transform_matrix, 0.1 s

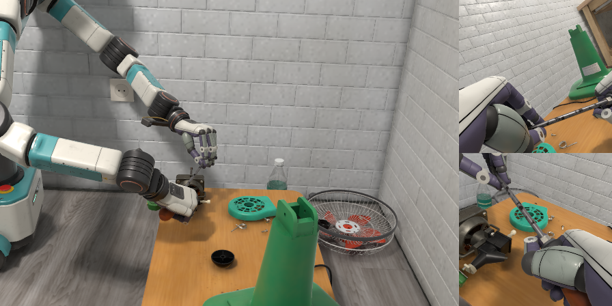R 545 -453 316, -3 42 -91, 100 -2 -4, 0, tips 43 80 74, 19 32 74, 6 28 74, -8 26 69, -20 29 65. L 623 -355 406, 20 -56 -81, -61 57 -55, 0, tips 15 -44 121, 20 -55 121, 3 -49 122, -13 -47 119, -28 -50 106. Camera 435 -1469 951, 20 89 -41, 98 -20 4
right matrix: 0.038 0.999 -0.026 0.545 0.906 -0.023 0.423 -0.453 0.422 -0.040 -0.906 0.316; gripper: 0.000; thumb: 0.043 0.080 0.074; index: 0.019 0.032 0.074; middle: 0.006 0.028 0.074; ring: -0.008 0.026 0.069; little: -0.020 0.029 0.065
left matrix: -0.765 -0.613 0.196 0.623 -0.601 0.571 -0.559 -0.355 0.231 -0.546 -0.806 0.406; gripper: 0.000; thumb: 0.015 -0.044 0.121; index: 0.020 -0.055 0.121; middle: 0.003 -0.049 0.122; ring: -0.013 -0.047 0.119; little: -0.028 -0.050 0.106

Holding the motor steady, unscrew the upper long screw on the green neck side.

right matrix: 0.032 0.992 -0.120 0.546 0.916 0.019 0.400 -0.451 0.399 -0.123 -0.909 0.324; thumb: 0.043 0.081 0.073; middle: 0.006 0.028 0.075; ring: -0.009 0.026 0.068; little: -0.022 0.027 0.062
left matrix: -0.716 -0.681 0.154 0.628 -0.627 0.531 -0.569 -0.346 0.306 -0.504 -0.808 0.406; thumb: 0.018 -0.068 0.108; index: 0.020 -0.034 0.112; middle: 0.004 -0.045 0.120; little: -0.028 -0.050 0.107
